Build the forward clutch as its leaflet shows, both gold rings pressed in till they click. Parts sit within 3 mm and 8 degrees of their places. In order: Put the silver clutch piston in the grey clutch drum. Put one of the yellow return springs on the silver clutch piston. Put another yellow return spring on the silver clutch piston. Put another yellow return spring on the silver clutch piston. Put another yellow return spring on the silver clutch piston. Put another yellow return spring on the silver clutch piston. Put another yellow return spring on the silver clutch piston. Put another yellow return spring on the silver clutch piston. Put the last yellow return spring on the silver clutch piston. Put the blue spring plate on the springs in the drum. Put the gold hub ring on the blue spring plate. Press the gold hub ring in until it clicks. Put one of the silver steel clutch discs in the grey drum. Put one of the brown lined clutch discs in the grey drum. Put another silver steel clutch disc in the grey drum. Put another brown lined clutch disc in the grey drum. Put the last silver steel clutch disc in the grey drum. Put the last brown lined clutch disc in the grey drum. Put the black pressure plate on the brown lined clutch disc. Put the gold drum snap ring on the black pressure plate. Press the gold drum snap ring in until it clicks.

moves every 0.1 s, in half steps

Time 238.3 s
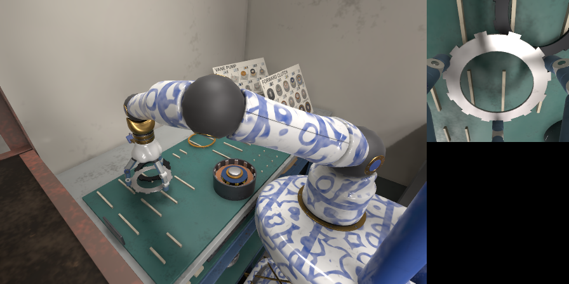C533 R452621385499600500594501533127t500427647i561536647m440535647e501533325

R611482512
R612480510502500498500
R612480510
R612482510e537454490
R611482514e535460496
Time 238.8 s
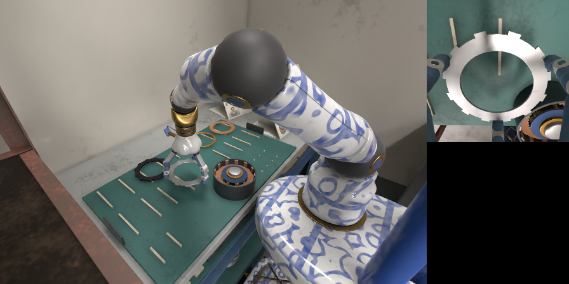C533 R482617387498600500594501533127t500427647i561536647m440535647e512517320

R611484514
R609488512
R607492512
R595496510
R574498508
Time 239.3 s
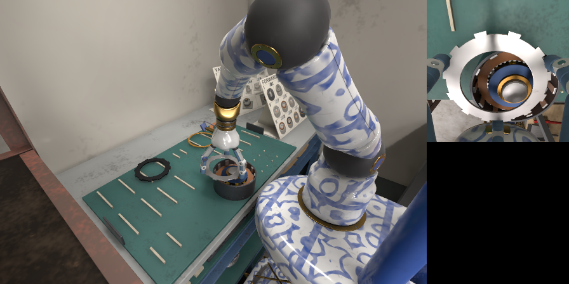C533 R511614389498600500594501533127t500427647i561536647m440535647e522506323

R548504507
R525512507
R512512503
hold
R502500500500498498500
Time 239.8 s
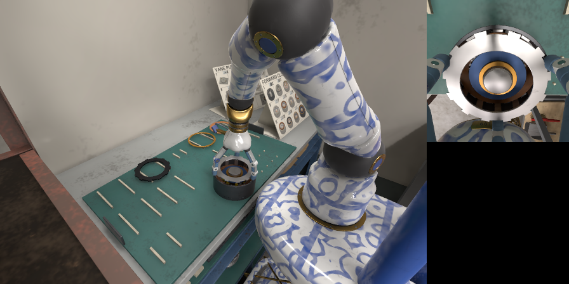C533 R519617390499600500594501533127t500427647i561536647m440535647e523504326

hold
hold
R500504500t500505501i495495501m505497501
R502508500500498500500t500501500i500500501m500500501
R502506502t500499500i501501500m499501500
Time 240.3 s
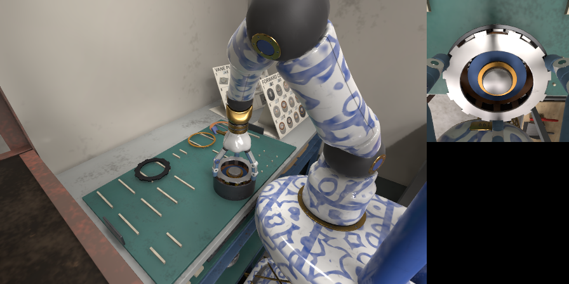C533 R519618390500600500594500535128t500426647i562536647m439535647e522505326

R500500502t500498500i501501500m499501500
R500488504t500497500i501501500m498501500
R499478510t500497500i504502500m495502500
R499480524m495502499
R497490542m497502499
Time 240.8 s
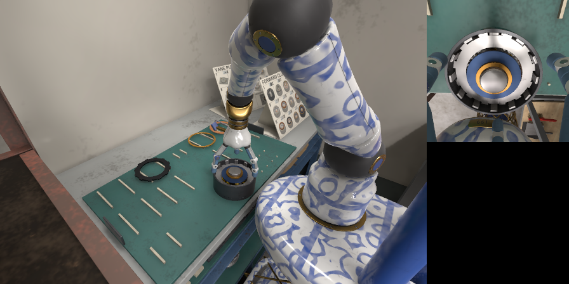C533 R519615393500600500594500535137t500422647i566538647m435537647e523504327

R495496568e469516549
R495500588e460524568
R493504602e461528584
R494508608e464532591
R494510610502502502500e468538591
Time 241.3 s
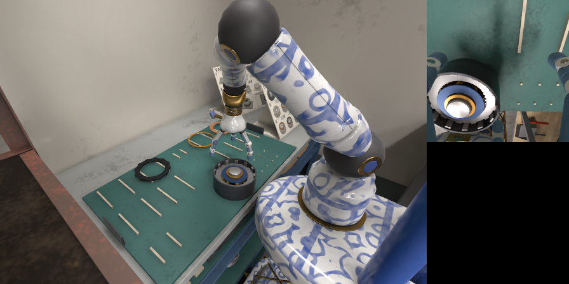C533 R517615417501600499594500535139t500422647i567539647m433539647e513511347

R492512610
R492514610
R492516612
R492514612
R492514610
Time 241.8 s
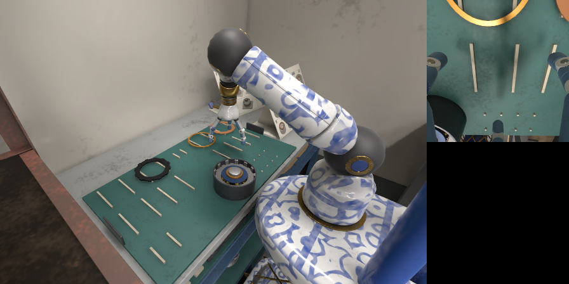C533 R515619447500600500594500534139t500422647i567539647m433539647e509524373

R492514610
R492514610e517564588
R492514612502502502500
R490514610
R491512602
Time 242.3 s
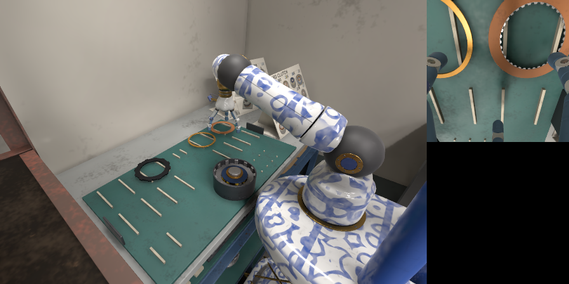C533 R514623478500600499594500533139t500422647i567539647m433539647e516542399

R492510590
R495508564
R496506540
R496502520
hold
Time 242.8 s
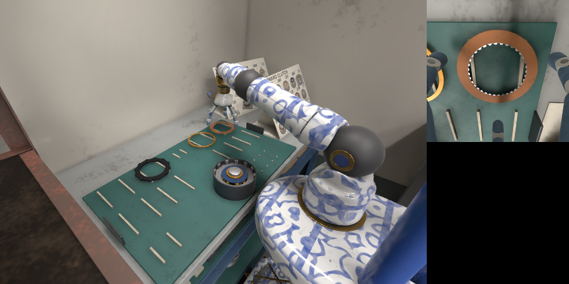C533 R513625493500600500594500533139t500422647i567539647m433539647e528554414

hold
hold
hold
R498508500
R496518502
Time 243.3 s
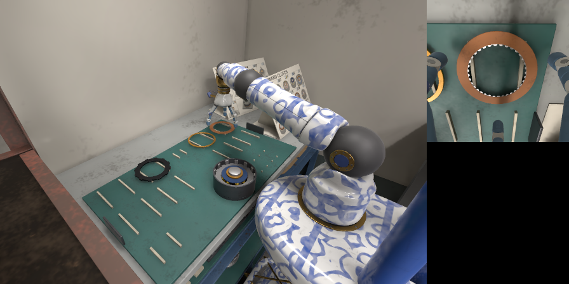C533 R513626493500600500594500533139t500422647i567539647m433539647e528555413

R496528502
R498534502
R498532502
R500522500
R500510500
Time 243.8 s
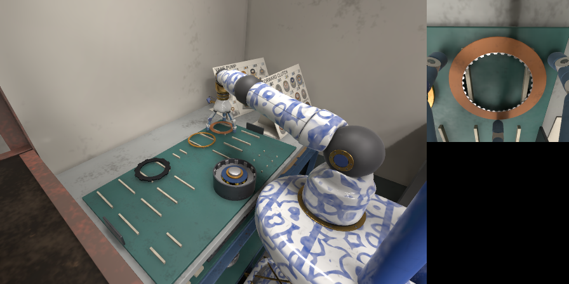C533 R512633494500600500594500533139t500422647i567539647m433539647e528559414

hold
R500500500
hold
Rt500503500i499499500m502499500
Rt500506500i497498500m504497500
hold
Ri497498500m504498500
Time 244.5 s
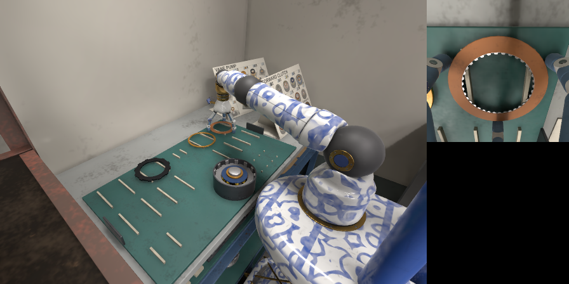C533 R512634494500600500594500533129t500428647i564536647m438536647e528559414

Rt500502500i497498500m504498500
Rt500497500m499500500
Rt500501501i497499501m504498501
Rt500506502i493496502m509495502
R500498500t500510502i488494503m514492503
R500488500i488493502
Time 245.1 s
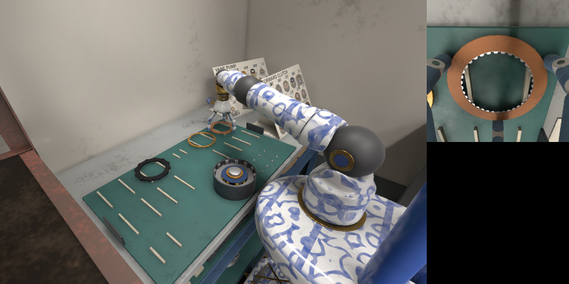C533 R512633494500600500594500533126t500428647i562535648m440535647e528559414

R500474498
R502464486
R503460472
R503470452e453448451
R503480436e445448436
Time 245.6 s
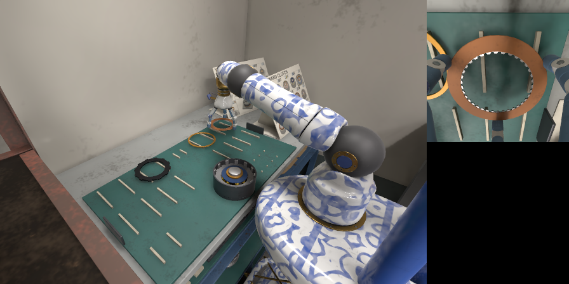C533 R512625486499600501594501533126t500428647i561535648m439535647e522549407

R505484414
R507484398
R508482388
R508482386
R508482386
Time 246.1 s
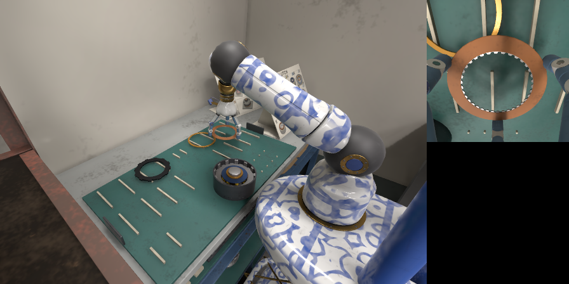C533 R514621457499600501594501533126t500428647i561535648m439535647e510530383

R508482388e486450408
R508484390
R506484390
R508482388498500498500
R508482388
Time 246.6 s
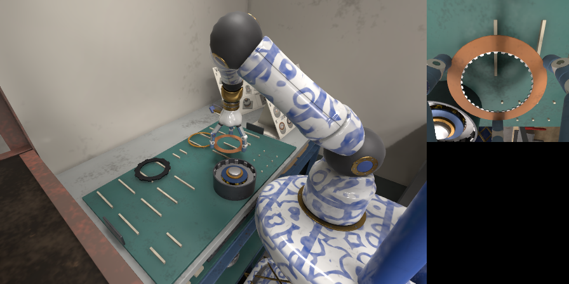C533 R516617427499600501594501533126t500428647i561535648m439535647e510515358

R508484386e524460404
R506486388
R506490390
R507496398i490493502m512495501
R505498416
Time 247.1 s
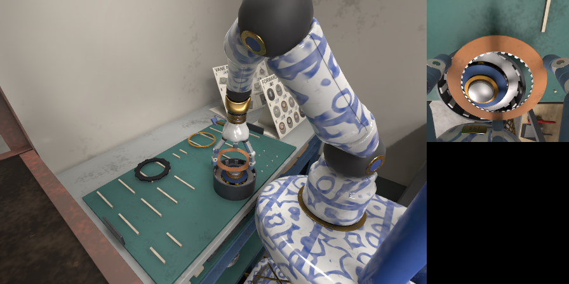C533 R518614398499600501594500533126t500428647i561535648m440535647e520505333

R504502440
R502510464
R500514482i489494502m510493502
R501510492
Re492508497
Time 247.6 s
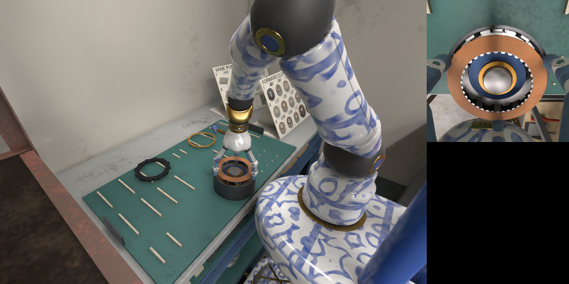C533 R519617390500600500594500533126t500428647i561535648m440535647e524504326

hold
hold
R498504500t500506501i492496502m508495502
R498510500t500502501i497499501m503498501
Rt500499500i501500500m499500500
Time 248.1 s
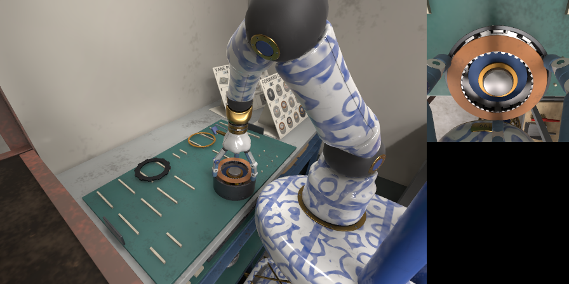C533 R518618390500600500594500533127t500427647i562535648m439535647e522505326

R500500502t500499500i501500500m499501500
R498488502t500498500i502501500m498501500
R492478503t500498500i502501500m498501500
R475480505t500494500i506504500m494504500
R457490509m494504500
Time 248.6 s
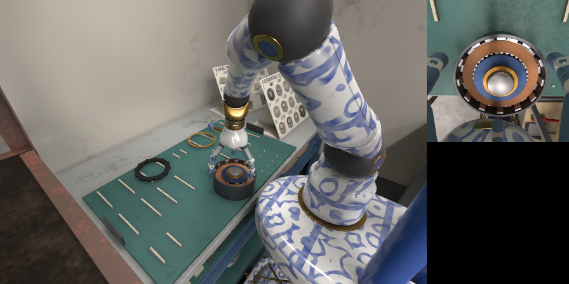C533 R515615391500600500594500533139t500422647i567538648m433538647e523505325

R434496517t500496499i504503499
R415498523
R403502526
R395508527
R392514529e449554525
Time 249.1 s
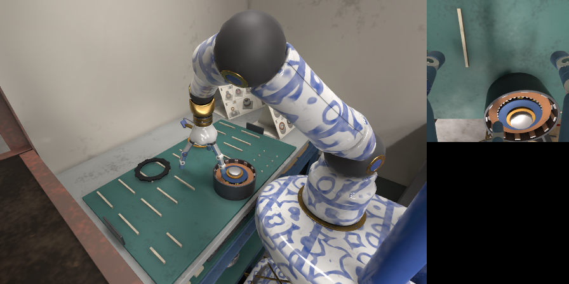C533 R490615398501600500594499533142t500419646i570540647m431540647e512514328

R392518531e449558527
R392520529e454558533
R394522529e459556540
R394524529e461560544
R394524529e464562550
